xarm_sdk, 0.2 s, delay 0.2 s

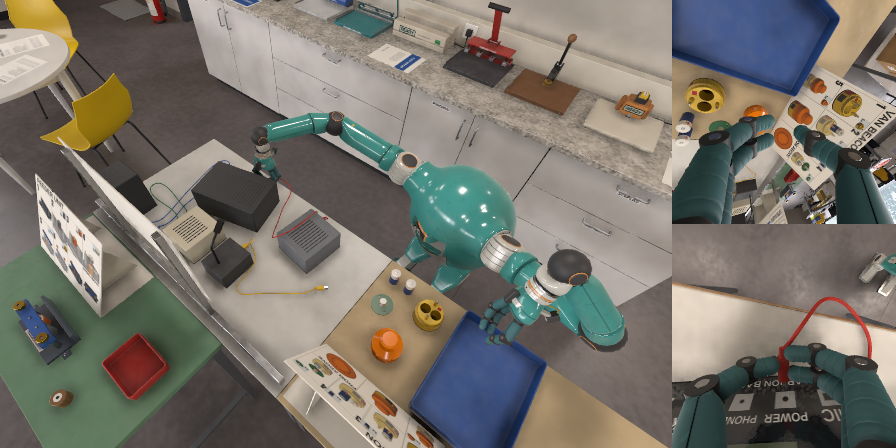R 527 -583 892, 3 2 -100, -51 86 0, 5, tips 0 -13 129, 12 8 130, -12 11 130. L 402 377 1159, 47 0 -88, 69 62 37, 20, tips 0 19 146, 12 -18 146, -12 -18 146. Base. Camera 864 373 1931, -35 -48 -81, -83 56 3
right.set_servo_cartesian([526.8, -582.7, 892.4, 179.9, 2.1, -149.2])
right.set_gripper_position(36)
right.move_thumb(0.0, -12.9, 128.6)
right.move_index(11.5, 8.2, 130.1)
right.move_middle(-11.5, 10.8, 130.0)
left.set_servo_cartesian([402.1, 377.4, 1159.1, 157.0, 17.0, 124.5])
left.set_gripper_position(137)
left.move_thumb(0.0, 19.4, 145.6)
left.move_index(11.5, -18.1, 146.5)
left.move_middle(-11.5, -18.0, 146.1)
base.move(0.0, 0.0, 0.0)

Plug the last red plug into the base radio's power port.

right.set_servo_cartesian([543.7, -573.7, 893.8, 180.1, 1.4, -148.5])
right.set_gripper_position(0)
right.move_thumb(0.0, -8.2, 125.9)
right.move_index(11.5, 4.2, 128.0)
right.move_middle(-11.5, 7.0, 128.1)
left.set_servo_cartesian([402.5, 377.6, 1158.9, 157.0, 17.0, 124.5])
left.set_gripper_position(141)
left.move_thumb(0.0, 19.4, 144.9)
left.move_index(11.5, -18.0, 146.4)
left.move_middle(-11.5, -18.4, 146.2)
